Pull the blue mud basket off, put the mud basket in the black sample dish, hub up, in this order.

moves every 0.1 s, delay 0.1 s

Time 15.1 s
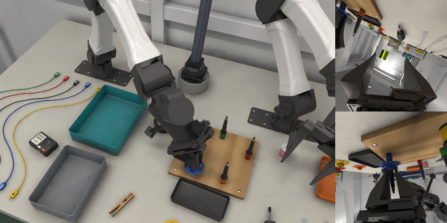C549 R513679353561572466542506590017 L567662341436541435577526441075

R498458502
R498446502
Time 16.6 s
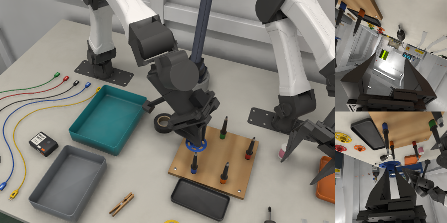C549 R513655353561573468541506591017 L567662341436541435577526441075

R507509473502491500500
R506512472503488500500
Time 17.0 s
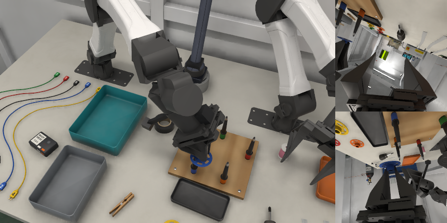C549 R515657344564573477529504596017 L567662341436541435577526441075

R503534480502485500500
R501538486502486499500
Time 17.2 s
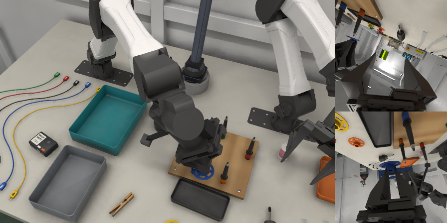C549 R517662339566573484519504598017 L567662341436541435577526441075

R499541491502491499500
R499540493501495499500
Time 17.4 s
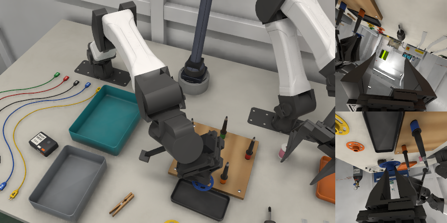C549 R517669337568573491510503599017 L567662341436541435577526441075

R500535496
R501527497
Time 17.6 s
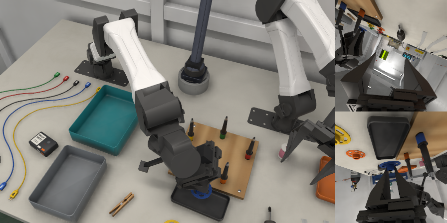C549 R517675336568573493508503600017 L567662341436541435577526441075

R500521498501500500500
R499519499
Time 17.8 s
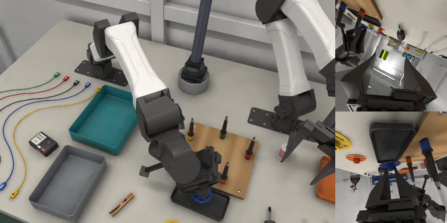C549 R517678335568573492507503600017 L567662341436541435577526441075

R499516500
hold
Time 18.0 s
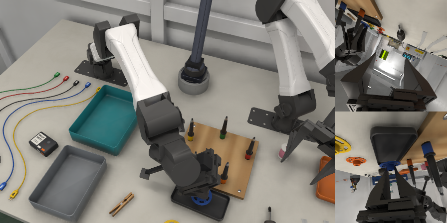C549 R517680335568573492507503600017 L567662341436541435577526441075

hold
hold
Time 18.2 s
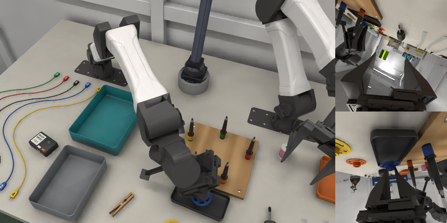C549 R517681335568573492508503600017 L567662341436541435577526441075

R500508501501500499500
R500507501500501498500
R500509503
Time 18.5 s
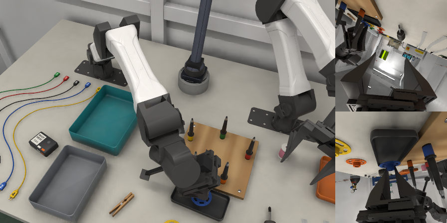C549 R517682335569572492508503600017 L567662341436541435577526441075

R500507503
R499505499500501498500
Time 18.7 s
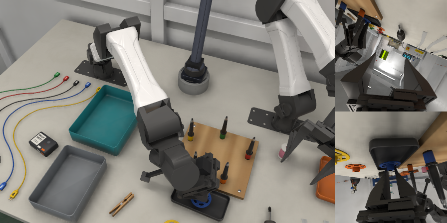C549 R517686336568573493508502600017 L567662341436541435577526441075

R500505497
R500507500500500499500
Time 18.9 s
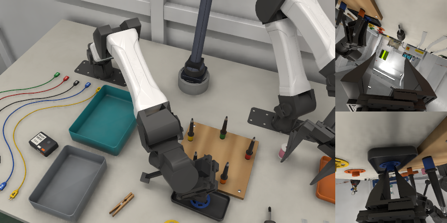C549 R517687336569572493509502600017 L567662341436541435577526441075

R498509502
R498511504502500501500
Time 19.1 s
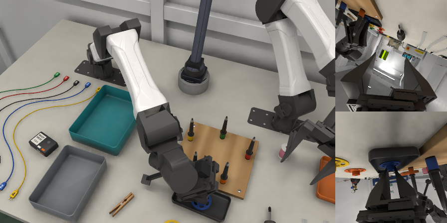C549 R518687335570571492508503600017 L567662341436541435577526441075

R497512504
hold
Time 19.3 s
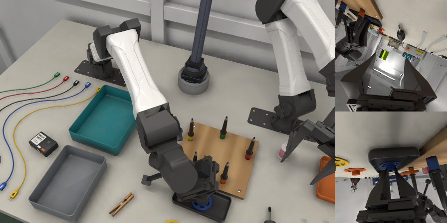C549 R518687335571570492508503600017 L567662341436541435577526441075

hold
R497512504503500502511
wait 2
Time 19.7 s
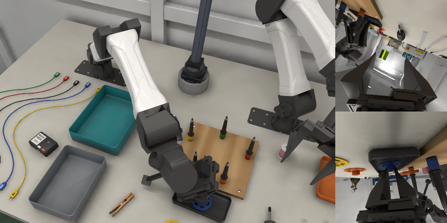C549 R518687335570571492508503600028 L567662341436541435577526441075

hold
R497503502502501501500
R498489501501501500500
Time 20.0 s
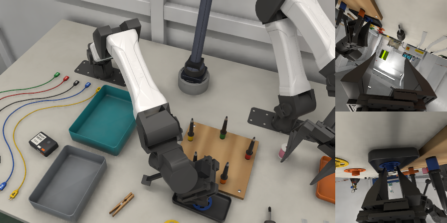C549 R518687335570570492508503600028 L567662341436541435577526441075

R498475500500500500522
R497462498498500499500
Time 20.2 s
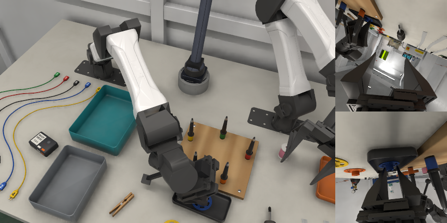C549 R518686335570571493509502600032 L567662341436541435577526441075

R493452496496500498532
R485447498
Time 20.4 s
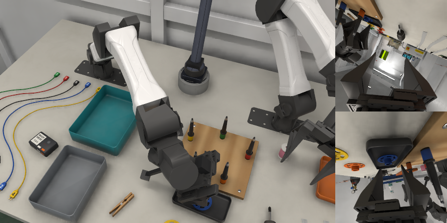C549 R517681336570571493508502600061 L567662341436541435577526441075

R478449500
R474456502
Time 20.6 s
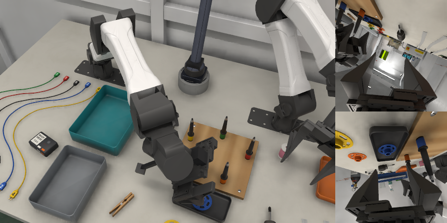C549 R514673336570571492509503600075 L567662341436541435577526441075

R474466503
R476476504499499499500
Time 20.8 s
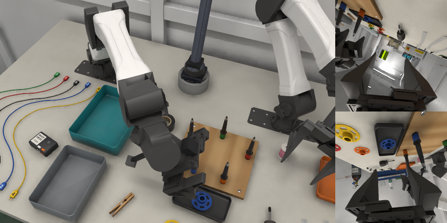C549 R507666336570571492509503600075 L567662341436541435577526441075

R483483504500499499500
R491487503
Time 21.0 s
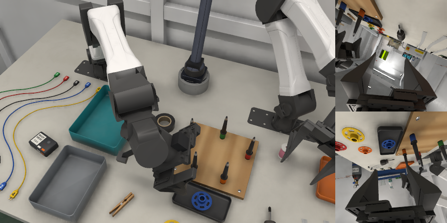C549 R504664337570571493508502600075 L567662341436541435577526441075

R497488500
hold
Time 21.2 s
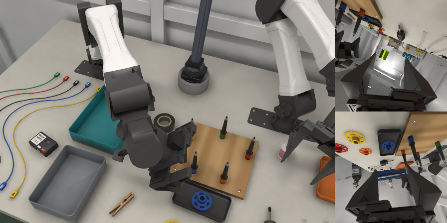C549 R503664338570571493508502600075 L567662341436541435577526441075

hold
hold
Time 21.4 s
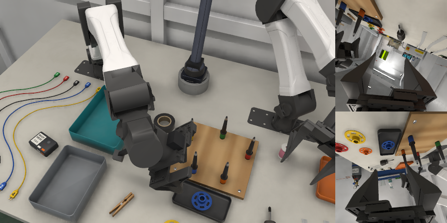C549 R503664338570571493508502600075 L567662341436541435577526441075

hold
hold
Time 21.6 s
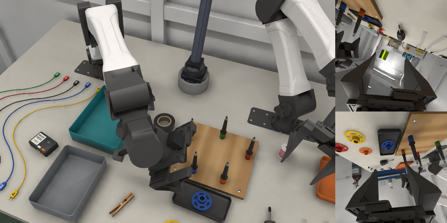C549 R503664338570571493508502600075 L567662341436541435577526441075

hold
hold
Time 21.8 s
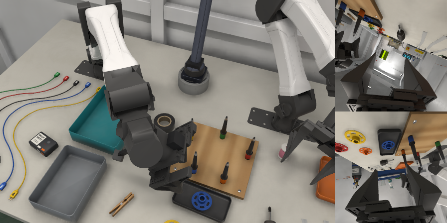C549 R503664338570571493508502600075 L567662341436541435577526441075

hold
hold
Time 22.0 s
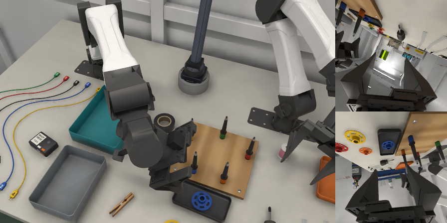C549 R503664338570571493508502600075 L567662341436541435577526441075

done
